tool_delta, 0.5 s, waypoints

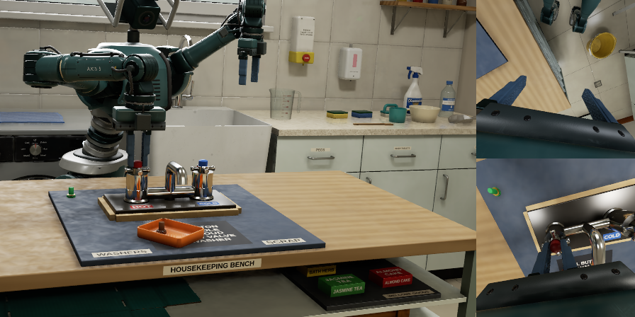R -207 331 1514, 0 100 0, 93 0 37, 20. L 42 181 2054, 0 100 0, 31 0 95, 110. Base. Camera 458, 1 20 98, 100 -6 0

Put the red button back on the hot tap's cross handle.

R500500501500500500515 L500500500 B500500500
